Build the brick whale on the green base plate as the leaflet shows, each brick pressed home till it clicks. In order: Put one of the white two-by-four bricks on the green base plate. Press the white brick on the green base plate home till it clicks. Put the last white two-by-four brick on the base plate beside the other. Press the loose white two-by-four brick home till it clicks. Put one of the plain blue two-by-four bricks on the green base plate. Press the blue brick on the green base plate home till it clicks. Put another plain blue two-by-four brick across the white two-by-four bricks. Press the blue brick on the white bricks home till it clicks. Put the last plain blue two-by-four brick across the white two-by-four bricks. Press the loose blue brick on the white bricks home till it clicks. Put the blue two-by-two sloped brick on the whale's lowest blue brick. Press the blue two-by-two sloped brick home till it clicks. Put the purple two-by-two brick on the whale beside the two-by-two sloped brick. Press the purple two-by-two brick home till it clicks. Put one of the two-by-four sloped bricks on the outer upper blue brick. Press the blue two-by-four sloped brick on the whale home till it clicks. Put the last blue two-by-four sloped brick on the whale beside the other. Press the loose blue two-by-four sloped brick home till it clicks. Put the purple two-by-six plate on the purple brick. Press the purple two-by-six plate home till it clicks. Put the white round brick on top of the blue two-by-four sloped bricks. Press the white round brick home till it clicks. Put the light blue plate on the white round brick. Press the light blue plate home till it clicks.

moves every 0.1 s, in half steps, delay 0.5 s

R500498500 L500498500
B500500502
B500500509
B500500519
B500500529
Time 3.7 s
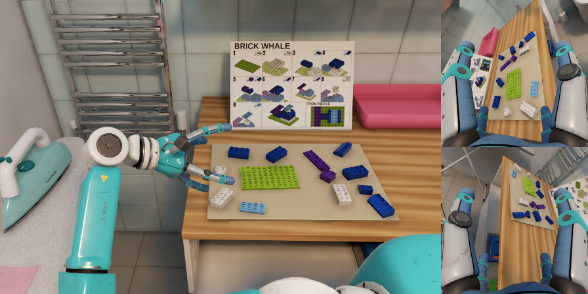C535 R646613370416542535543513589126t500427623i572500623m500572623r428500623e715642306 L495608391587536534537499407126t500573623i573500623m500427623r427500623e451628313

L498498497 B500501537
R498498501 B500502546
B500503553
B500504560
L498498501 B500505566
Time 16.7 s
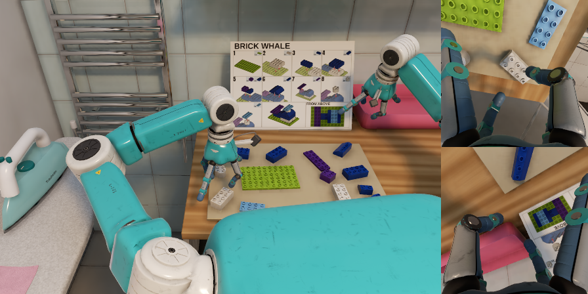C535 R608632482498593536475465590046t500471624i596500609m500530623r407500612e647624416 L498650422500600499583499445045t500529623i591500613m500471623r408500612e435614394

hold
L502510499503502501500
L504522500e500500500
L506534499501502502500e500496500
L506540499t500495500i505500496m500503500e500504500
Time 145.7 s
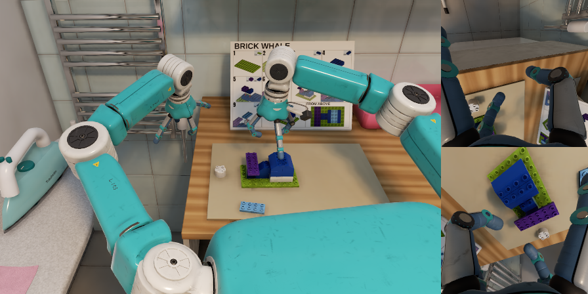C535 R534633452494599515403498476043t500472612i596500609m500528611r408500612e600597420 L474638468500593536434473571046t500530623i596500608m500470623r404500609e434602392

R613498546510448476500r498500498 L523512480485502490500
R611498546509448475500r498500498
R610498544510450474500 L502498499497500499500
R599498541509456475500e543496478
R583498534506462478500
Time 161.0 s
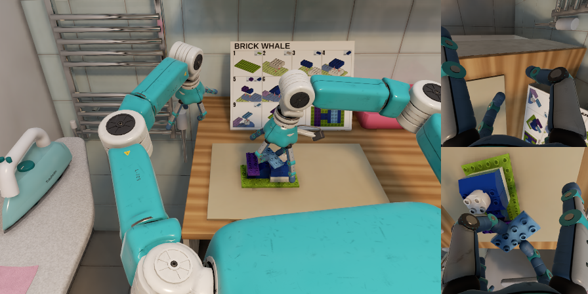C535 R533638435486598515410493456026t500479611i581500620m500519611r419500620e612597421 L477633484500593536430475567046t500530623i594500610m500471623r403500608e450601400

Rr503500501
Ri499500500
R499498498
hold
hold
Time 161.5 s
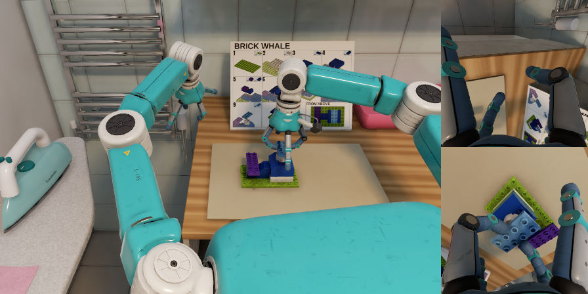C535 R540641445499600501400499500026t500479611i580500620m500519611r418500619e609597421 L477633484500593536430474567046t500530623i594500610m500471623r403500608e450601400

R499500498
R497504499499498498500
R498506501
R498508501
R500506500
R499504498
hold
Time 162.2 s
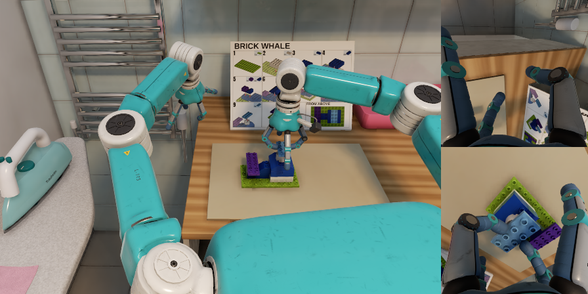C535 R540641445500600500400500501026t500479611i579500620m500519611r421500620e608598421 L477633484500593536430475567046t500530623i594500610m500471623r403500608e450601400

R500502500500498500500
hold
hold
Rt500503499m500495498
Rt500501500m500498500
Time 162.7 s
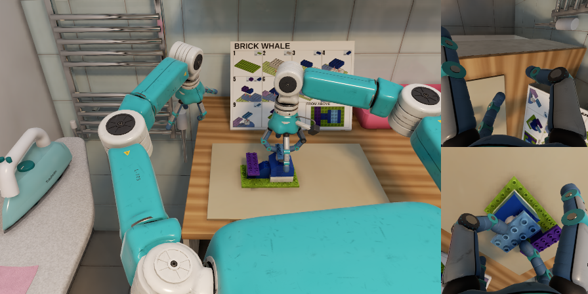C535 R540643446501600500400501501026t500479611i579500620m500519611r421500620e607599422 L477633484500593536430474567046t500530623i594500610m500471623r403500608e450601400

Rt500499500m500501500
Rt500498500m500502500
Rt500496500m500504500
Rt500495500m500505500
Rt500496500i508500495m500506500r492500496
Rt500498500i512500492r490500494
Ri513500492r489500493
R499496498i510500493m500501500r490500493
Rt500501500i506500495
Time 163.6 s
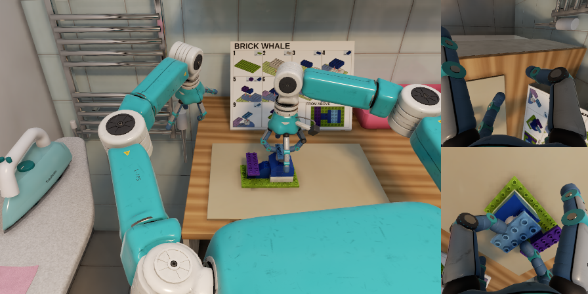C535 R540643446501600500400501500030t500477611i579500620m500520611r421500620e607599422 L477633484500593536430475567046t500530623i594500610m500471623r403500608e450601400

R501490497r494500496
R502484499t500505500i503500497m500496500r496500497
R500480500t500505500m500495500
R499482498
R499488498t500503500m500495500
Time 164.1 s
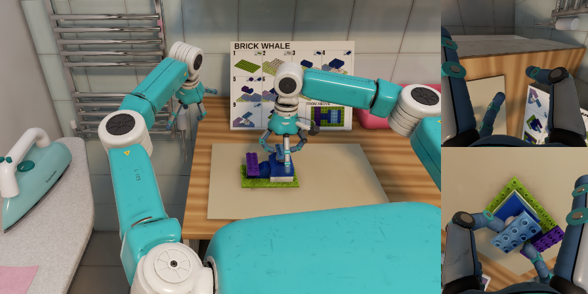C535 R540644446501600500400501500039t500473611i593500611m500526611r410500614e607599422 L477633484500593536430475567046t500530623i594500610m500471623r403500608e450601400

Rt500503500m500495500
Rm500495500
Rt500503500m500495500
Rt500504500m500495500
Rt500504500m500495500
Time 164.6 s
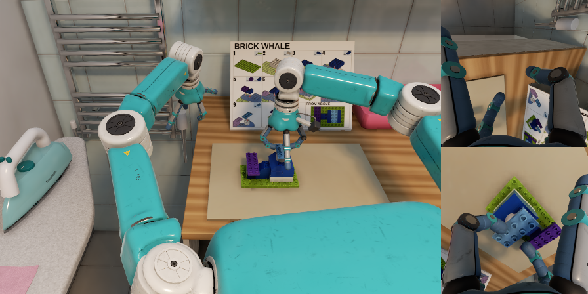C535 R540640445501600500400501500030t500478611i593500612m500522611r404500609e607598421 L477633484500593536430475567046t500530623i594500610m500471623r403500608e450601400

Rt500504500m500495500
R502498499t500504500m500495500
Rt500504500m500495500
Rt500504500m500495500
Rt500504500m500495500
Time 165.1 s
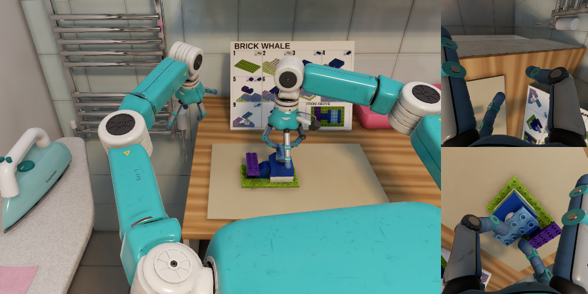C535 R540640446501600500400501500020t500483611i593500611m500516611r404500609e607597421 L477633484500593536430475567046t500530623i594500610m500471623r403500608e450601400

R501498497t500505500m500495500
R501506497t500505500m500495500
R500514500t500505500i503500497
R500520500t500501500m500498499
R499526498t500503498i502500498m500495497r501500501
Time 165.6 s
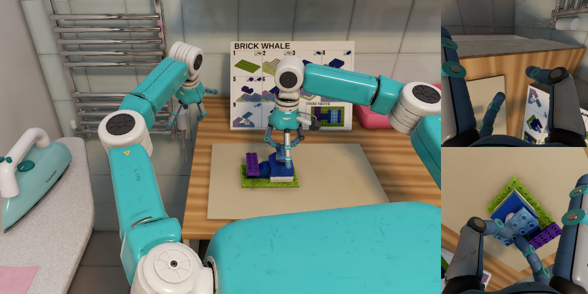C535 R540640446501600500400501500007t500489611i593500611m500509611r404500609e607597421 L477633484500593536430475567046t500530623i594500610m500471623r403500608e450601400

R501528497t500504497i499500500m500492494r504500503
R502528499t500505497i497500502m500491495r507500505
R502528499i496500503
Ri497500502r505500504
Ri498500501r506500504
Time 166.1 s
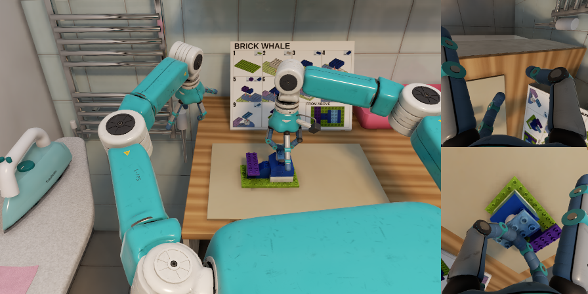C535 R540642445500600501400500500000t500494611i593500612m500504611r404500609e608599422 L477633484500593536430474567046t500530623i594500610m500471623r403500608e450601400

hold
Ri501500499r506500504
R500516500r506500503
R500500500m500492497r505500503
R500470500t500498501i507500496m500500499r499500500e497482495
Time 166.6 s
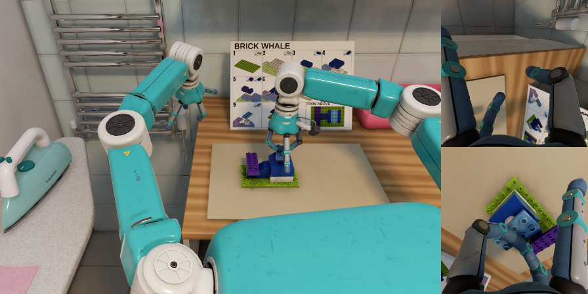C535 R540643445500600501400500500000t500495608i586500617m500503608r411500614e608599422 L477633484500593536430474567046t500530623i594500610m500471623r403500608e450601400

R502436499t500486503i512500491m500516502r491500494e494464490
R504414495502500503500t500478501i511500493m500523501r489500493e499454487
R510416490505500504500t500492501i513500490m500511502r488500491
R525434479510500506500t500498500m500507501r491500493 L500498500
R539456467515500510500t500495500i505500495m500509500
